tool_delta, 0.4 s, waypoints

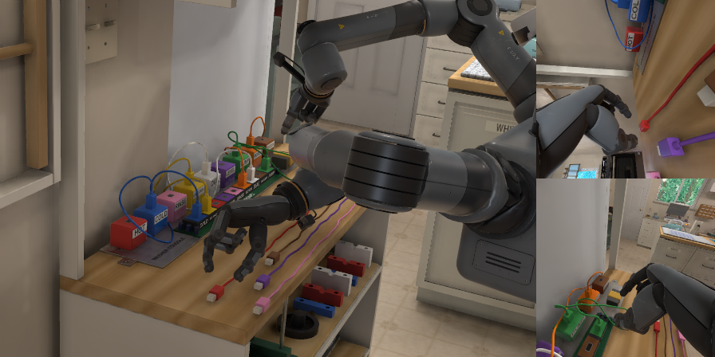R 89 474 1646, -38 89 24, 40 -8 91, 18, tips 17 22 123, 26 70 125, 6 43 75, -13 40 67. L -20 560 1120, -26 65 -72, 96 23 -14, 18, tips 17 -22 124, 26 -70 125, 6 -44 75, -13 -41 67. Base. Camera 607, 3 34 94, 100 -8 0

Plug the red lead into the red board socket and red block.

R461517485485471454499t500500500i500499500m500500499r500500501 L500500500500500500501t500500500i500500500m500500500r500500500 B500500500
